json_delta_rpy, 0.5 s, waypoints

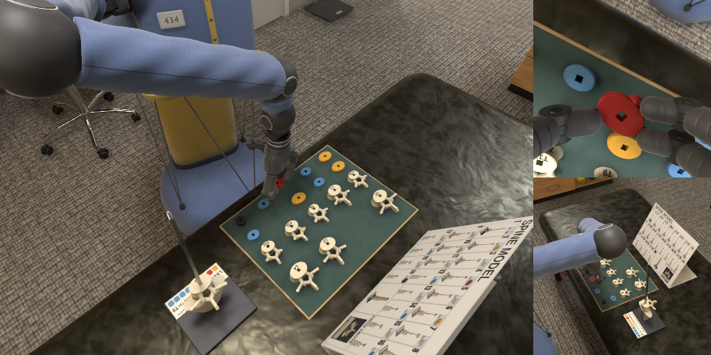R 550 72 728, 0 0 -100, -67 74 0, 31, tips 0 -29 159, 15 24 160, -15 24 160. Base. Camera 1097 -186 1551, -56 23 -79, 41 91 -3

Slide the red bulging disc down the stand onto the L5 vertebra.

{"arm": {"position": {"x": 49.6, "y": -60.0, "z": 122.8}, "rotation": {"roll": -0.2, "pitch": 0.1, "yaw": 4.8}, "grip": 0.10, "thumb": {"thumb_x": 0.0, "thumb_y": 5.2, "thumb_z": -2.2}, "index": {"index_x": 0.0, "index_y": -4.5, "index_z": -1.0}, "middle": {"middle_x": 0.0, "middle_y": -4.0, "middle_z": -0.8}}, "base": {"forward": 0.1, "left": 0.1, "turn_left": 0.0}}
